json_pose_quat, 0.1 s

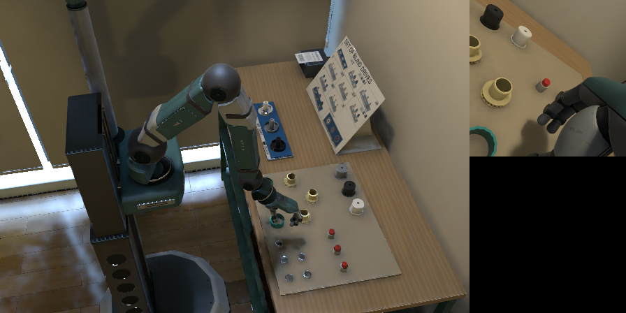R 457 -132 97, 0 1 -100, 93 -36 0, 38, tips 15 21 125, 24 73 126, 6 73 126. Base. Camera 120 -1072 1434, 13 68 -72, 98 -20 -1
{"arm": {"position": [0.457, -0.132, 0.097], "rotation": [0.002, -0.824, -0.567, -0.001], "gripper": 0.038, "thumb": [0.015, 0.021, 0.125], "index": [0.024, 0.073, 0.126], "middle": [0.006, 0.073, 0.126]}, "base": [0.000, 0.000, 0.000]}

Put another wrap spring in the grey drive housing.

{"arm": {"position": [0.440, -0.164, 0.071], "rotation": [0.001, -0.845, -0.534, -0.002], "gripper": 0.037, "middle": [0.006, 0.074, 0.125]}}
